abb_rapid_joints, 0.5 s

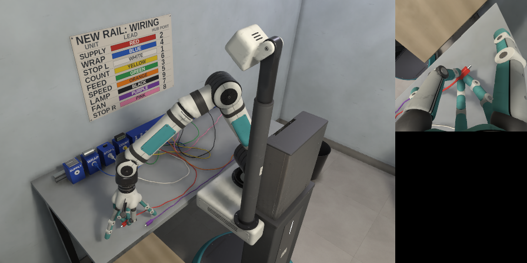R joints -62 17 112 7 43 63, 281 467 60, -1 15 -99, 100 -9 -3, 9, tips 0 -13 146, 93 -31 143, 7 10 147, -8 11 145, -100 -32 140. Torso joints 543. Base. Camera -408 812 969, 57 -60 -57, -72 -69 1
MoveAbsJ [-62.2,17.4,111.8,7.1,43.3,62.9], vmax, fine, tool0;
g_MoveTo 9.4;
Set_thumb [0.0,-13.0,146.4];
Set_index [93.4,-30.5,143.2];
Set_middle [6.8,9.8,147.0];
Set_ring [-7.8,10.6,145.4];
Set_little [-100.4,-32.2,139.8];
Set_torso [543.3];
Set_base [0.0,0.0,0.0];

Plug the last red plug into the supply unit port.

MoveAbsJ [-61.4,19.4,102.5,-1.7,47.7,90.9], vmax, fine, tool0;
g_MoveTo 0.0;
Set_thumb [0.0,-6.0,142.5];
Set_index [88.6,-29.2,145.5];
Set_middle [2.8,2.4,143.0];
Set_ring [-4.7,6.4,142.7];
Set_little [-97.0,-31.5,141.2];
Set_base [0.2,0.0,0.0];
